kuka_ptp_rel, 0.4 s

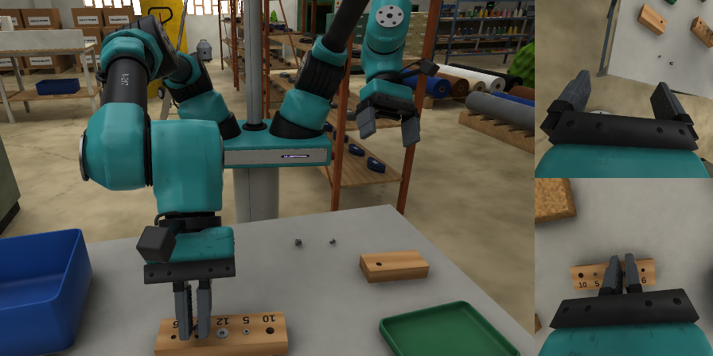R joints -5 70 40 153 -41 11, 917 -83 51, 53 4 -85, 6 -100 0, 9. L joints -2 18 123 67 -14 121, 547 257 136, 69 -5 -73, 22 -94 27, 94. Camera 1216 -15 369, -90 4 -43, 5 100 -1

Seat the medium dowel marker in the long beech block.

R: PTP_REL {A1 0.01, A2 0.02, A3 0.09, A4 -0.26, A5 0.08, A6 0.44}
R: GRIP(0.0)
